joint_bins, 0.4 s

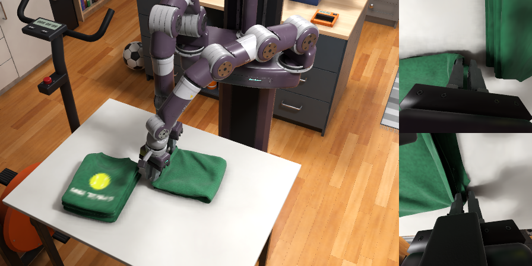R joints 2 22 68 87 -2 3 5, 325 -200 836, -1 0 -100, -9 -100 0, 15. L joints -43 83 -2 54 3 34 -159, 475 -213 835, 11 -15 -98, -35 -93 10, 15. Torso joints 793. Base. Camera 1371 232 1984, -69 -21 -69, -28 96 -1

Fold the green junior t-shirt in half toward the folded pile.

131 127 128 129 127 128 125 40 127 125 130 132 127 122 130 40 128 128 128 128
